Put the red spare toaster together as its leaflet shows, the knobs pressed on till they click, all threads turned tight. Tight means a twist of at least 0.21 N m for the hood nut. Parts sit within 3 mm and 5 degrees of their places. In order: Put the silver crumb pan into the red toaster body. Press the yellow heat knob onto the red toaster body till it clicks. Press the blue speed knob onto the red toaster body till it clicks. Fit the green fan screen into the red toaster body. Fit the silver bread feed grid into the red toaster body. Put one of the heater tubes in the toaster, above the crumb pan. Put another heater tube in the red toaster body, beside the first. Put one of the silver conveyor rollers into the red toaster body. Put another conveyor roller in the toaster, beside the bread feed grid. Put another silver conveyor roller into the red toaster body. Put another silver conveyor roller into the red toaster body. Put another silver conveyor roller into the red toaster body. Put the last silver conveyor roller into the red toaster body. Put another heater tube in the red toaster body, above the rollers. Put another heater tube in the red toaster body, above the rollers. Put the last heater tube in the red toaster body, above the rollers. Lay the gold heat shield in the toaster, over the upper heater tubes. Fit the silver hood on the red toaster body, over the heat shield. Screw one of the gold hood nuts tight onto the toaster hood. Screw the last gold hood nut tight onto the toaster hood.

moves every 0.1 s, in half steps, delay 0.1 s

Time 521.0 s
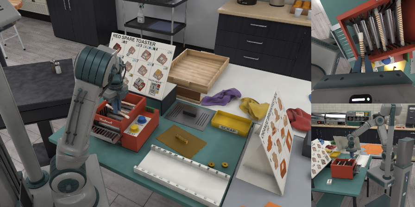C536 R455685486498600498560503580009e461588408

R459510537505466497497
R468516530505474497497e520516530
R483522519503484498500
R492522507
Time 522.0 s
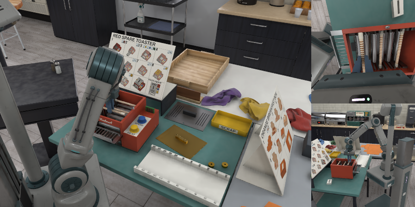C536 R448690493501600501544499590009e465592415

R500504500
R501506502
R502508499
R502510499
R500510500
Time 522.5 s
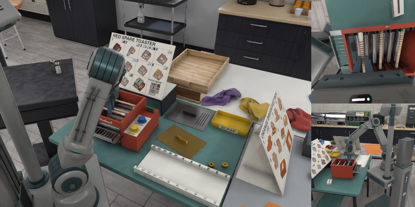C536 R448692493501600501544499590009e466592416

R500508500
hold
hold
hold
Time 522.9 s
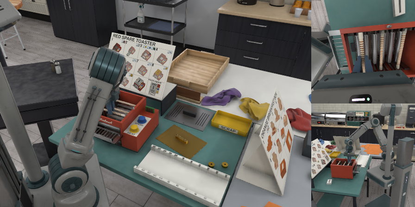C536 R448693493501600501544499590009e466592417

R498510501
R498522501
R500532500
R500536500501500502500
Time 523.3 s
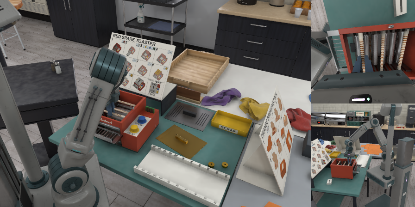C536 R448697493501600500544499590009e467594419

R500532500
R500526500500500500510
R500514500500500500504
hold
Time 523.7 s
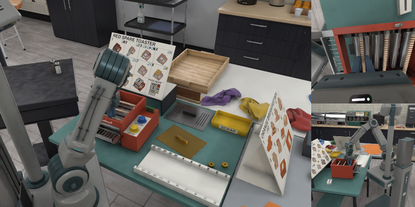C536 R448702493500600501544499590013e469595421

hold
hold
hold
R500486500
R502468499
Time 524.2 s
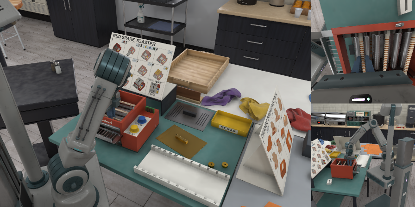C536 R448702493500600501544499590013e469595421

R506440499
R517422497
R543422494500504500500
R571436487498508501525
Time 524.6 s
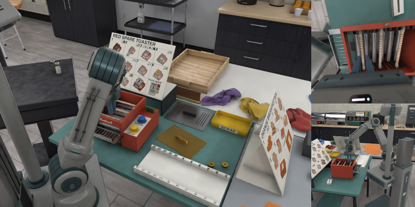C536 R452688493500600501544499590013e465591413

R593456486498510501500
R603472487500510500500
R604500489500510500500
R602526490500508500500e552524494
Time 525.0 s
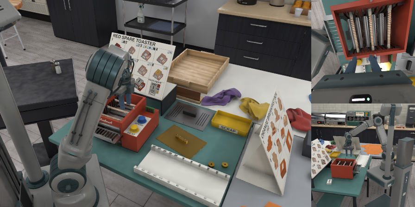C536 R472682490500600501551499586038e469591407

R598550495500508500500
R593562498500508500500
R589566498500510500500
R589566498499510498500
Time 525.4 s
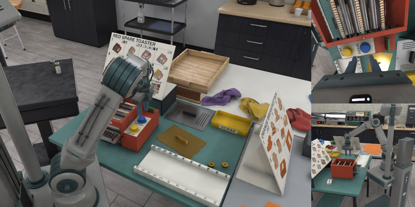C536 R491693489499600501556500583038e481598408

R589566495501508497500
R589566498502508499500
R590566497502508499500
R589566498500510500500
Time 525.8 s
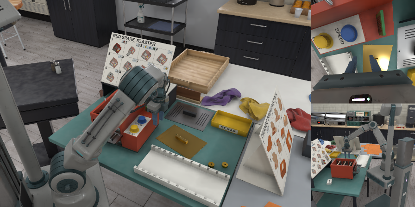C536 R510707488500600501560500580038e492608411

R589566498500510500500
R586564497500508500500
R579558497501506497500
R565548497501506497500
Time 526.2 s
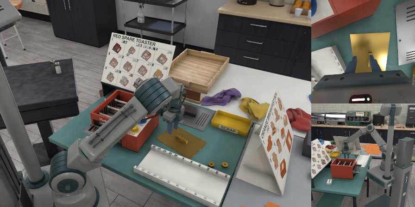C536 R527720487499600500565500576038e501619414

R546534499502506499500
R530522499e519526501
R513510499e511514499
R504502500e504506500
